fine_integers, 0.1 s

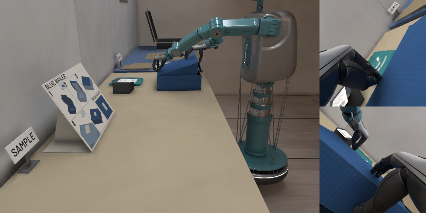R 483 -69 161, 37 0 -93, 93 0 37, 80, tips 15 -2 124, 21 91 125, 4 93 125. L 722 31 113, 27 -17 -95, -79 52 -32, 0, tips 12 -49 122, 22 -50 125, 4 -54 126. Base. Camera 615 1848 503, 5 -94 -34, -100 -5 -2
48296,-6858,16089,20143,20123,3829,7964,1476,-250,12386,2146,9128,12542,420,9300,12544,72223,3124,11328,-14081,26004,-4211,0,1217,-4862,12217,2184,-4950,12544,407,-5409,12628,0,0,0

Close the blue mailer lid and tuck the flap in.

48516,-6860,16146,20139,20119,3838,7770,1488,-93,12407,2154,9103,12543,421,9322,12545,72148,3068,10910,-14069,26055,-4141,0,1608,-4891,12267,2082,-4446,12342,405,-4955,12425,7,0,0
